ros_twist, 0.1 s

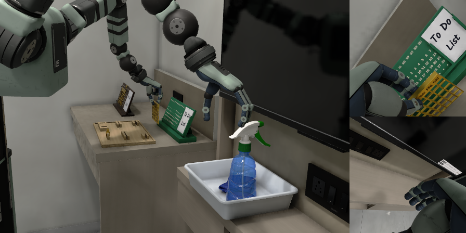R 538 -321 299, -1 1 -100, 93 -36 -1, 61, tips 13 3 105, 17 76 105, 3 76 105, -11 76 102. L 378 554 134, 9 2 -100, -95 -31 -9, 4, tips 13 -31 105, 21 -47 106, 6 -47 106, -8 -35 48. Base. Camera 415 -1110 507, 3 97 -25, 100 -2 2

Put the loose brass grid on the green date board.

right_twist: {linear: {x: 0.000, y: 0.000, z: 0.000}, angular: {x: 0.00, y: 0.00, z: 0.00}}
right_gripper: {position: 0.061}
right_thumb: {thumb_x: 0.000, thumb_y: 0.000, thumb_z: 0.000}
right_index: {index_x: 0.000, index_y: 0.000, index_z: 0.000}
right_middle: {middle_x: 0.000, middle_y: 0.000, middle_z: 0.000}
right_ring: {ring_x: 0.000, ring_y: 0.000, ring_z: 0.000}
left_twist: {linear: {x: 0.156, y: 0.115, z: 0.013}, angular: {x: -0.03, y: 0.14, z: 0.07}}
left_gripper: {position: 0.000}
left_thumb: {thumb_x: 0.000, thumb_y: 0.000, thumb_z: 0.000}
left_index: {index_x: 0.000, index_y: 0.000, index_z: 0.000}
left_middle: {middle_x: 0.000, middle_y: 0.000, middle_z: 0.000}
left_ring: {ring_x: 0.000, ring_y: 0.000, ring_z: 0.000}
cmd_vel: {linear: {x: 0.000, y: 0.000}, angular: {z: 0.00}}
